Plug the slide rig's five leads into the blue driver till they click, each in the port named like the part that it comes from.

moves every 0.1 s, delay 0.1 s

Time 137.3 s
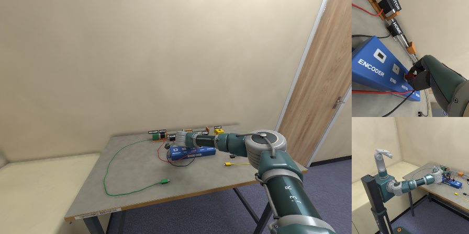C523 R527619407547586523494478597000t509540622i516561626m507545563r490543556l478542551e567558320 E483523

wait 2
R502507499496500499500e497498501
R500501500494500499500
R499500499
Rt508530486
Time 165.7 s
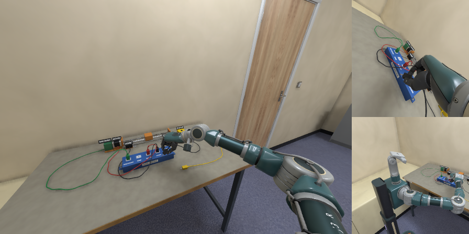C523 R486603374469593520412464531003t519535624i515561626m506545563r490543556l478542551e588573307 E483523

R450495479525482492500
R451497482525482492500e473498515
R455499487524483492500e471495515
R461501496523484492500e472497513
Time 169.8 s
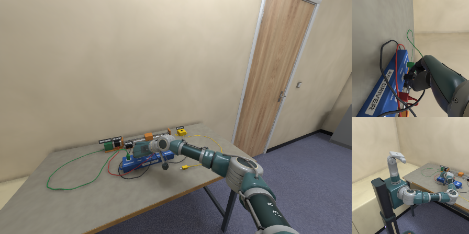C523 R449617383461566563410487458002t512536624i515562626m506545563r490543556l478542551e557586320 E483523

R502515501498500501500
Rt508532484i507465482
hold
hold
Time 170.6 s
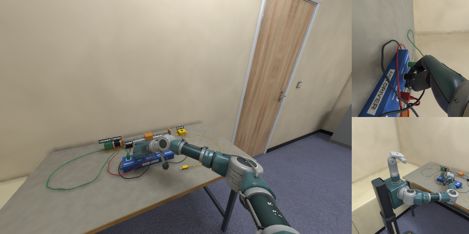C523 R449617382462568563410490457002t513537623i516562626m506545563r490543556l478542551e557583320 E483523

Rt500509497i501490497
Rt499500500i500501500
Rt499499499i500501500
Ri500501500
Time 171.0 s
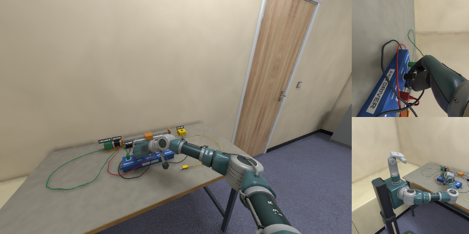C523 R449616382463568563410490457005t512535624i515565626m506545563r490543556l478542551e557583320 E483523

R500498499t499498500i499501500
Rt500493500i500504499m500500502r500499501l500499501
Rt502493501m500499505r500499502
Rt503494501m500499504r500498506l501498505
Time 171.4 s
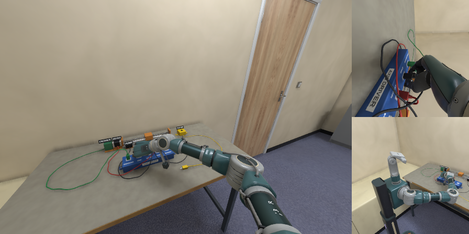C523 R449616382463568564410491457012t512529623i515569626m506544565r490542557l478541552e557582320 E483523

Ri500499500m500499507r500499504l501499504
Rt502497500i500499500r500499507l501498504
R500497496t501498500m500500505r500499505l500500504
R501494494r500499503
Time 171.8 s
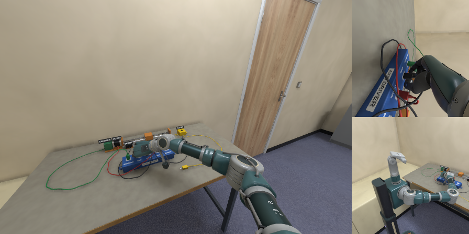C523 R449616382463568564410491457015t515526624i515569626m506543572r490541563l479539556e557582320 E483523

R503489492m500501502r500500502l500500502
R506485489
R511483487497502501500m500500501
R515482487494505502500
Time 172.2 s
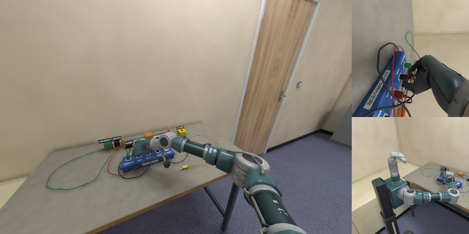C523 R452610378463568563410489459016t515525624i515569625m506544574r490540566l478539559e562579319 E483523

R521483489490508504500
R527486491486511506500
R532489494482514508500e529493489
R535491496479516509500e530494487
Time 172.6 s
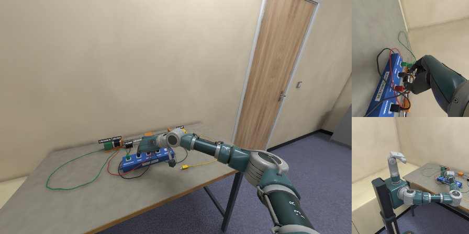C523 R464605374466577554406475477016t515525624i515569625m506543574r490540566l478539559e574575316 E483523

R537492496478516509500e529495486
R538492496478516509500e531495483
R538493496478517509500
R537494497478517509500
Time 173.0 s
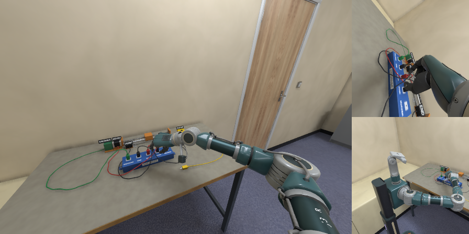C523 R478602373466586538408461507016t515525624i515569625m506543574r490540566l478539559e583573310 E483523

R537496498478517509500
R537500500478517508500
R538505502477517508500
R537508504477517508500
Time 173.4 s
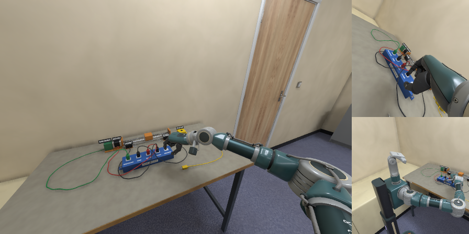C523 R494601372462591518420458543016t515525624i515569625m506543574r490540566l478539559e594572302 E483523

R537511506478517508500
R537512506478517508500e513498487
R538513505478517508500
R536512505478517507500
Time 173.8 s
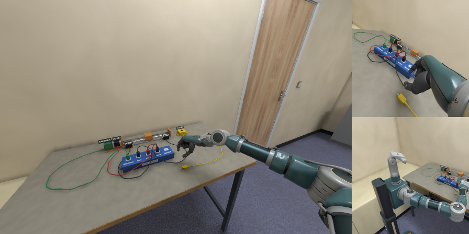C523 R512607374451587497444471577016t515525624i515569625m506543574r490540566l478539559e603571294 E483523

R531515504479516507500
R524518503480515507500
R516519502483513506500
R508517501486510505500
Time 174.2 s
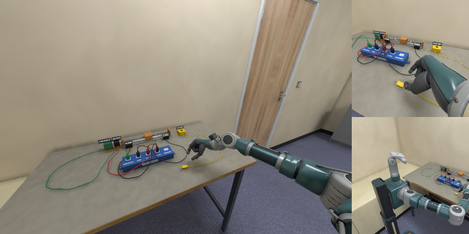C523 R523614376440578485465491593016t515525624i515569625m506543574r490540566l478539559e605572291 E483523

R501514499491507503500
R498509498495505501500
R498504498498502500500
R499500498499500500500
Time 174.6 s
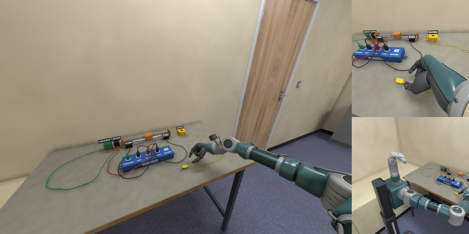C523 R523618375436574482472500596016t515525624i515569625m506543574r490540566l478539559e605573291 E483523

hold
R499499499
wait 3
R496503497
R493507496
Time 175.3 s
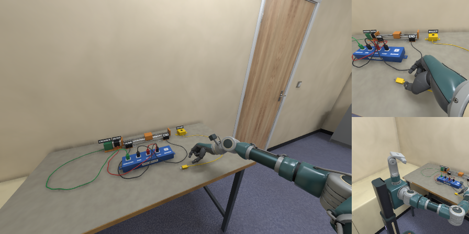C523 R523618375436574481472500596016t515525624i515569625m506543574r490540566l478539559e605573291 E483523

R488512494
R485515493
R485515493
R487513494
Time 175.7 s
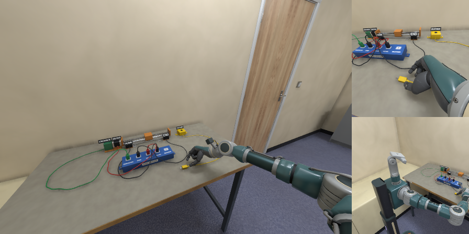C523 R518624373436574481472500596016t515525624i515569625m506543574r490540566l478539559e603575293 E483523

R490509495
R494506497e497501503
R497502498e498500502
Re500499500
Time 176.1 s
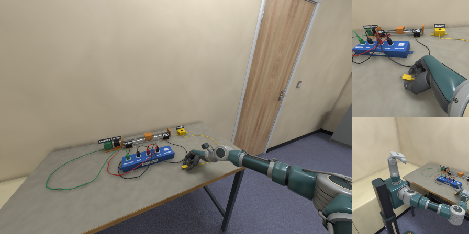C523 R515628372436574481472500596016t515525624i515569625m506543574r490540566l478539559e602576294 E483523

hold
hold
Rt500502500i499497500
Rt500504500i500495500
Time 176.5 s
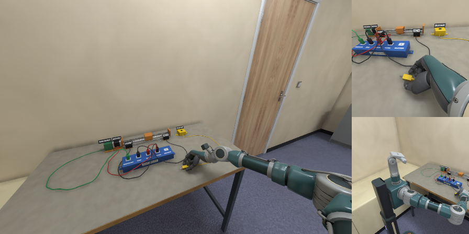C523 R515628372436574481472500596016t515525624i515569625m506543574r490540566l478539559e602576294 E483523

Rt500504500i500495500
Rt500504500i500494500
Rt500504500i500494500
Ri501494500
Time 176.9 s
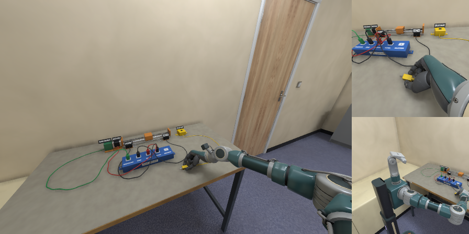C523 R515628372436574481472500596008t515530624i515562626m506543574r490540566l478539559e602576294 E483523

Rt500499500i500498499
Rt501512496i502486495m500500498r500500498l501501499
Rt503526490i505475489m500500497r500500497l501501498
Rt504534484i506468483m500500497l501500497
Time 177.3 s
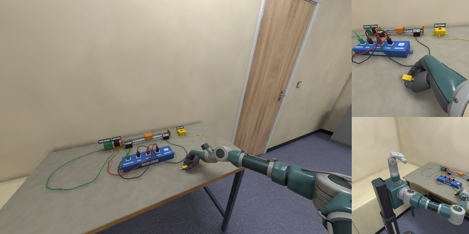C523 R515628372436574481472500596005t515531624i516559625m507543573r490540565l479539559e602576294 E483523

Rt504533485m500500497r500500497l500500497
Rm500500497r500500497
Ri506468483m500500497r500500497l500501498
Rm500500497r500500497l501501498
